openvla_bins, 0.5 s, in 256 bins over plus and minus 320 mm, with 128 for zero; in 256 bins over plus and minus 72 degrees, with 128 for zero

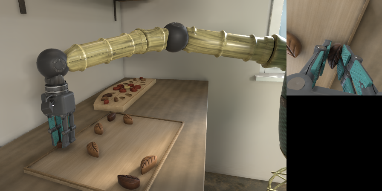R -249 133 678, 2 96 28, -94 -8 33, 25. Base. Camera 362, -2 -96 -29

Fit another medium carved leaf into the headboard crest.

139 101 159 129 131 129 34 128 128 128
